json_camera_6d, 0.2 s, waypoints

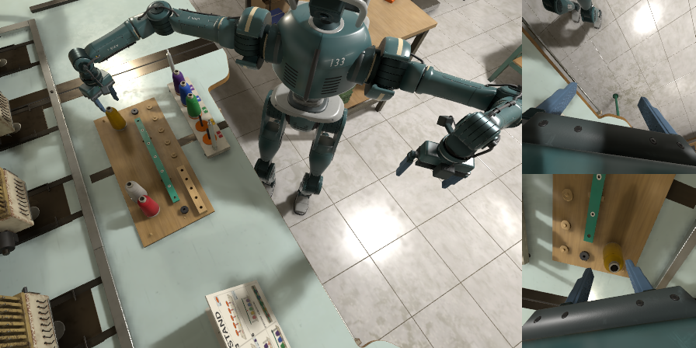R -597 -278 1149, -2 46 89, -53 75 -40, 58. L 429 8 776, -3 46 89, 96 27 -11, 110. Base. Camera 1068, 3 -46 -89
{"right": {"position": [-0.597, -0.278, 1.149], "rotation": [0.849, 0.478, -0.225, -0.528, 0.749, -0.400], "gripper": 0.058}, "left": {"position": [0.429, 0.008, 0.776], "rotation": [0.292, -0.847, 0.443, 0.956, 0.273, -0.109], "gripper": 0.110}, "base": [0.000, 0.000, 0.000]}

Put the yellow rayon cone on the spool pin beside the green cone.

{"right": {"position": [-0.611, -0.277, 1.151], "rotation": [0.842, 0.490, -0.223, -0.538, 0.742, -0.400], "gripper": 0.058}, "left": {"position": [0.429, 0.008, 0.776], "rotation": [0.292, -0.848, 0.443, 0.956, 0.273, -0.109], "gripper": 0.110}, "base": [0.000, 0.000, 0.000]}
